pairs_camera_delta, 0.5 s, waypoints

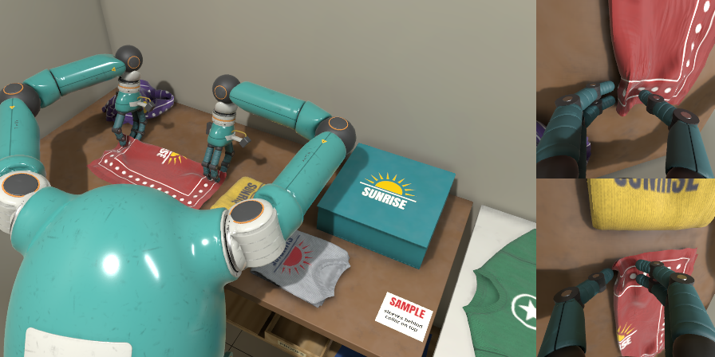R -134 -16 1304, -14 87 47, -46 36 -81, 31, tips 0 -26 146, 12 22 147, -12 22 147. L -405 -118 1416, -13 88 47, -44 37 -82, 33, tips 0 27 146, 12 -23 147, -12 -22 147. Base. Camera 897, 0 -74 -68

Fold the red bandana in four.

R: position x=+22 y=-46 z=+14 rotation rx=+2.5 ry=+0.9 rz=-1.0 grip=+26 thumb thumb_x=+0 thumb_y=-11 thumb_z=+0 index index_x=+0 index_y=+13 index_z=+0 middle middle_x=+0 middle_y=+14 middle_z=+0 | L: position x=+22 y=-45 z=+13 rotation rx=+2.7 ry=+1.0 rz=-1.1 grip=+22 thumb thumb_x=+0 thumb_y=+9 thumb_z=+0 index index_x=+0 index_y=-12 index_z=+0 middle middle_x=+0 middle_y=-13 middle_z=-1
